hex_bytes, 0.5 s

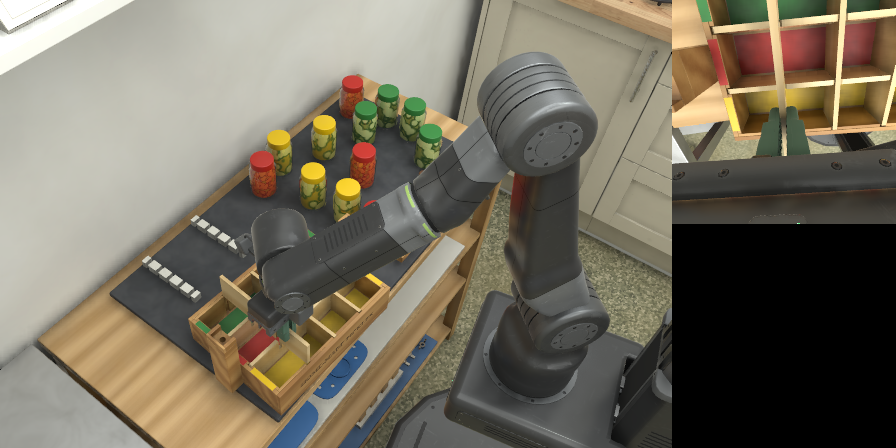R -53 930 558, 0 100 0, 65 0 76, 5. Base. Camera 1056, 2 77 64, 100 -3 0

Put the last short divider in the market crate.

804801868800800800FFF800800800
